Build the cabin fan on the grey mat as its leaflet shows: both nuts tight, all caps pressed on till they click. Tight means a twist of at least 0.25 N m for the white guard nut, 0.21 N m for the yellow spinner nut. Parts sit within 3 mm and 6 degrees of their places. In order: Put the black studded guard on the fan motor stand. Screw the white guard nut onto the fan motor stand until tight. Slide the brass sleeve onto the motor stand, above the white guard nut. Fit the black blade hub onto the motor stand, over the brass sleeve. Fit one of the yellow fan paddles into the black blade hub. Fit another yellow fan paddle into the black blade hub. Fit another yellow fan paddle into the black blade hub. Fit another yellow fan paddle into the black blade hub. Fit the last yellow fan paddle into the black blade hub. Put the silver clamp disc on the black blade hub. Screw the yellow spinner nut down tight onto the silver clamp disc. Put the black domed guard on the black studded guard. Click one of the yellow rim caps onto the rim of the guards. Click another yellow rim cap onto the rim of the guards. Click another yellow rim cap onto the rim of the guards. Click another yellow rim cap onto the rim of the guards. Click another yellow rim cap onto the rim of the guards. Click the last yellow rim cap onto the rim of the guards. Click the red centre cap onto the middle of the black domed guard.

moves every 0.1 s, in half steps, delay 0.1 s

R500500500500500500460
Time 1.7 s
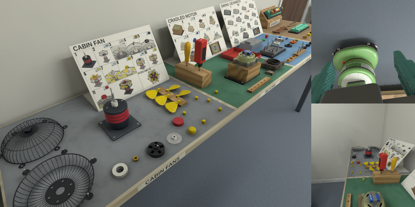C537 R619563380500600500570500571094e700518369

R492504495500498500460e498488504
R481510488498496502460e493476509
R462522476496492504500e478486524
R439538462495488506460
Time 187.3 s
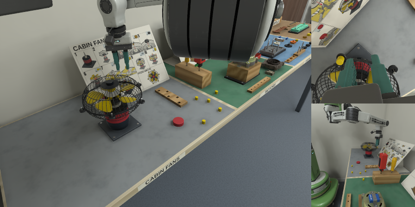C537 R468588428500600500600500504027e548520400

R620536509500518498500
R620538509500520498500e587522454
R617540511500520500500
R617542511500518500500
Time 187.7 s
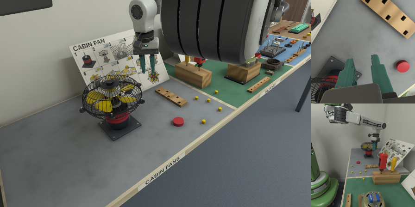C537 R493596430500600500600500490027e567524390

R617542511500518500500
R617542511500518500500
R618544509500518500500
R612548509500518500500
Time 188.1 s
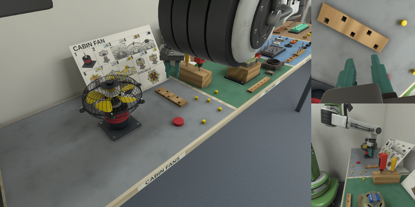C537 R518605433500600500597501477027e581528379

R606554508500518498500
R584560508500516498500
R552564505500512500500e506542480
R522560502
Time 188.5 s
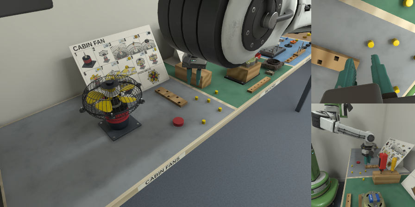C537 R538616435500600500594500466027e586534372

R506548501
R502530500
hold
hold
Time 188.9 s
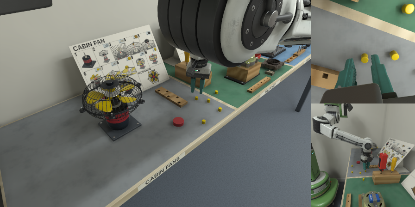C537 R539625435500600500593500464027e585539372

hold
hold
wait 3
R500514500
R500528500
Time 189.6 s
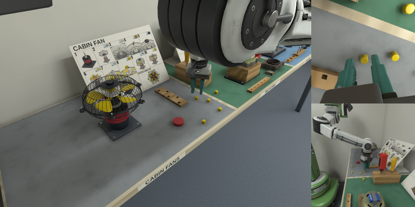C537 R539625435500600500593500464027e585539372

R500534500
R500530500500500500473
R500520498
R500510500
